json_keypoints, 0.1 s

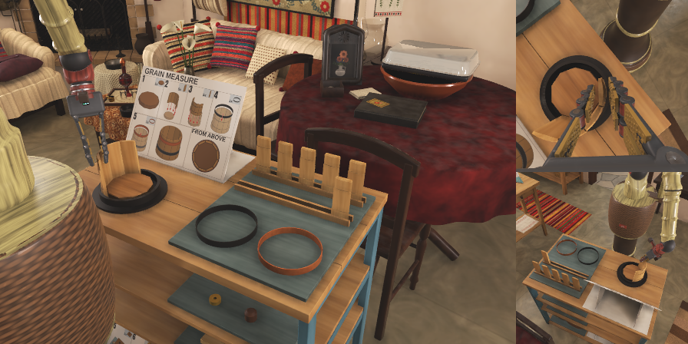R 449 248 136, -24 -34 -91, -82 58 0, 24. Base. Camera -274 -741 766, 72 46 -51, 53 -85 -1
{"arm": {"points": [477.7, 288.9, 244.7, 466.7, 235.3, 135.7, 431.0, 260.5, 135.7]}, "base": [0.0, 0.0, 0.000]}

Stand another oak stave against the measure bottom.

{"arm": {"points": [480.4, 282.1, 277.5, 473.3, 225.9, 168.6, 430.5, 255.3, 168.6]}, "base": [0.0, 0.1, 0.000]}
